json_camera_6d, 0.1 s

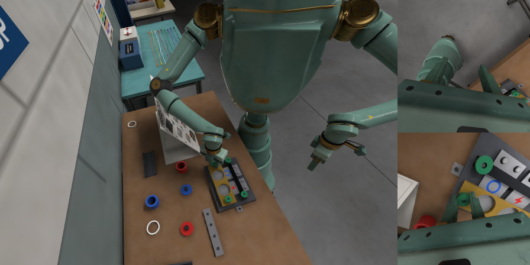R 72 145 859, 9 65 76, 83 37 -42, 24. L 455 112 722, 10 64 76, -72 57 -39, 66. Base. Camera 806, -10 -65 -76
{"right": {"position": [0.072, 0.145, 0.859], "rotation": [0.550, -0.668, 0.501, 0.830, 0.370, -0.418], "gripper": 0.024}, "left": {"position": [0.455, 0.112, 0.722], "rotation": [0.688, 0.510, -0.517, -0.719, 0.574, -0.392], "gripper": 0.066}, "base": [0.000, 0.000, 0.000]}

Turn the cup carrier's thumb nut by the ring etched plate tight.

{"right": {"position": [0.072, 0.146, 0.859], "rotation": [0.840, -0.461, 0.287, 0.534, 0.610, -0.585], "gripper": 0.000}, "left": {"position": [0.455, 0.112, 0.722], "rotation": [0.688, 0.509, -0.517, -0.719, 0.574, -0.392], "gripper": 0.066}, "base": [0.000, 0.000, 0.000]}
